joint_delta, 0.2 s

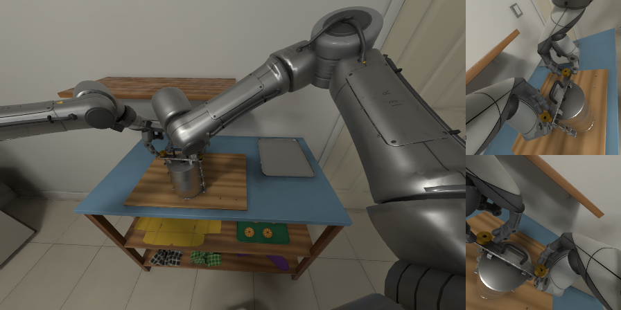R joints 113 39 -97 120 77 -86 129, 591 -5 214, -1 -1 -100, 91 -42 0, 26, tips 15 30 134, 26 73 136, 7 73 135, -12 46 60. L joints 91 65 -78 113 95 -49 11, 639 120 216, 0 1 -100, -53 85 1, 25, tips 15 -30 134, 26 -71 135, 7 -72 136, -11 -46 60. Torso joints 641. Base. Head -14 38. Camera 139 -20 552, 76 -19 -62, -24 -97 0

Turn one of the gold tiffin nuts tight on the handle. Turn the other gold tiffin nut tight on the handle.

R464575495548382643283501t500499500i500500500m500500500r500500500 L514502451572260452914499t500500500i500500500m500500500r500500500 T502 B500500500
